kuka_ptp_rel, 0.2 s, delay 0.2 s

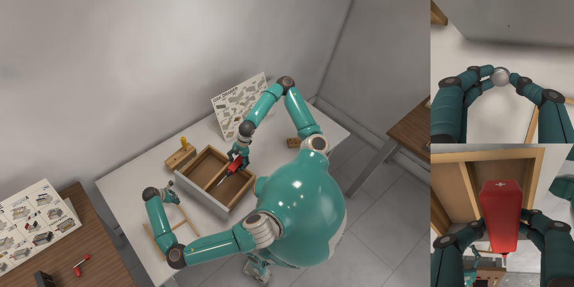R joints 120 61 -87 130 -75 62 93, 340 -35 213, 1 26 -97, -100 2 0, 35, tips 0 -26 144, 12 26 146, -12 26 146. L joints 62 66 -41 86 102 -79 26, 522 255 88, -1 -48 -88, -100 1 1, 20, tips 0 18 144, 12 -20 146, -12 -19 146. Torso joints 450. Base. Camera -53 614 1403, 38 -46 -80, -79 -61 -2

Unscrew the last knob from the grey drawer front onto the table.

R: PTP_REL {A1 0.06, A2 -0.04, A3 0.00, A4 0.07, A5 -0.03, A6 -0.01, A7 0.14}
R: GRIP(20.3)
L: PTP_REL {A1 5.76, A2 -7.20, A3 -5.92, A4 -9.61, A5 -8.70, A6 -2.18, A7 -0.36}
L: GRIP(5.0)
